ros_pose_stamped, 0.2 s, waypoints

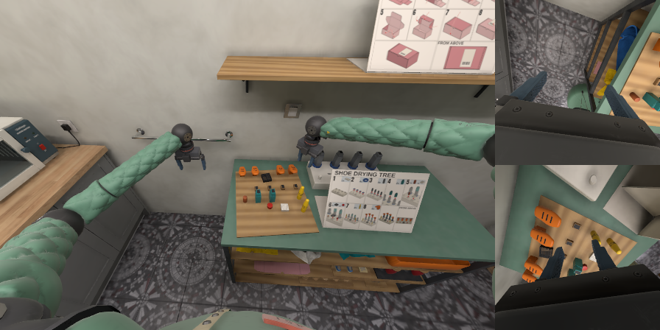R 804 -248 1037, 0 0 -100, -71 -71 0, 53. L 760 329 1006, 0 0 -100, 6 -100 0, 110. Base. Camera 148 5 1640, 71 4 -70, 6 -100 0
right_pose: {position: {x: 0.8038, y: -0.2482, z: 1.0369}, orientation: {x: 0.924, y: -0.383, z: 0.000, w: 0.002}}
right_gripper: {position: 0.0532}
left_pose: {position: {x: 0.7596, y: 0.3295, z: 1.0057}, orientation: {x: 1.000, y: 0.030, z: -0.002, w: 0.001}}
left_gripper: {position: 0.1100}
base: {forward: 0.0000, left: 0.0000, turn_left: 0.000}

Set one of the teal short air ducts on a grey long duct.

right_pose: {position: {x: 0.7754, y: -0.2068, z: 1.0235}, orientation: {x: 0.889, y: -0.458, z: -0.001, w: 0.002}}
